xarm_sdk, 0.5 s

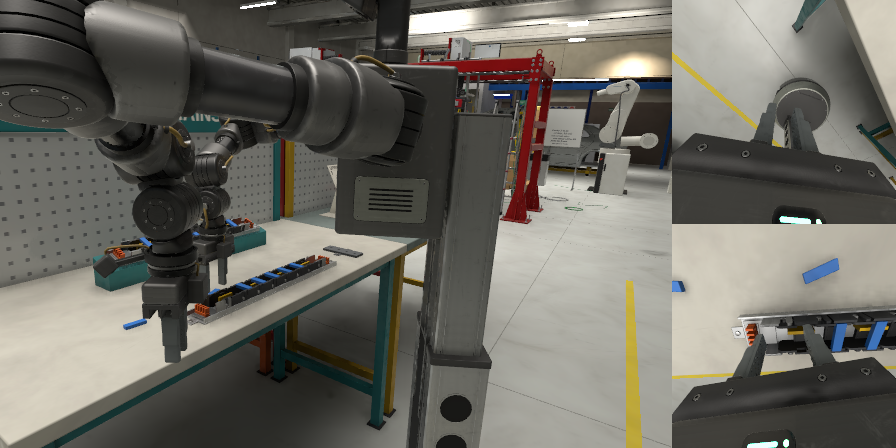R 449 -141 68, 0 0 -100, -36 -93 0, 52. L 352 299 146, 1 0 -100, 12 -99 0, 22. Base. Camera 96 847 476, 5 -97 -23, -100 -6 4
right.set_servo_cartesian([449.3, -141.1, 68.1, -179.9, -0.1, -20.9])
right.set_gripper_position(405)
left.set_servo_cartesian([351.7, 299.1, 145.8, 180.0, -0.3, 6.8])
left.set_gripper_position(173)
base.move(0.0, 0.0, 0.0)

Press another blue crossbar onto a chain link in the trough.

right.set_servo_cartesian([535.2, -74.5, 72.7, -180.1, 0.1, 19.9])
right.set_gripper_position(250)
left.set_servo_cartesian([352.4, 299.9, 145.7, 179.9, -0.3, 6.9])
